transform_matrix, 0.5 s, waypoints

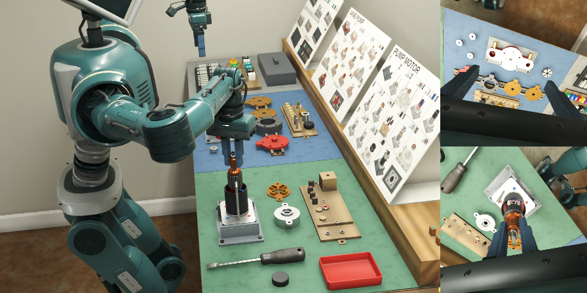R 325 -251 190, 1 0 -100, -82 57 0, 19. L 327 349 302, 0 0 -100, 0 100 0, 110. Base. Camera 153 -1460 845, 10 89 -45, 98 -15 -8
right matrix: -0.571 -0.821 0.005 0.325 -0.821 0.571 0.002 -0.251 -0.005 -0.003 -1.000 0.190; gripper: 0.019
left matrix: -1.000 0.000 0.000 0.327 0.000 1.000 0.000 0.349 0.000 0.000 -1.000 0.302; gripper: 0.110
base: 0.000 0.000 0.000

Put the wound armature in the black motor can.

right matrix: -0.571 -0.821 0.005 0.325 -0.821 0.571 0.002 -0.250 -0.005 -0.003 -1.000 0.163; gripper: 0.014
left matrix: -1.000 0.000 0.000 0.327 0.000 1.000 0.000 0.349 0.000 0.000 -1.000 0.303
